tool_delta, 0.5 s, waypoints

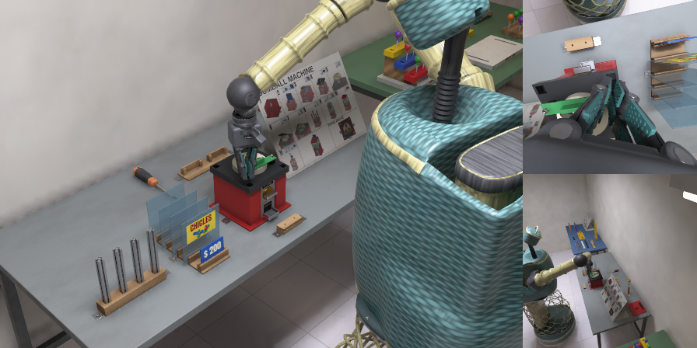R -45 1008 1542, 1 100 -2, -95 1 -32, 8. Base. Camera 1191, 0 55 83, 100 0 0

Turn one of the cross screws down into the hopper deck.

R492512502496501628492 B500500500
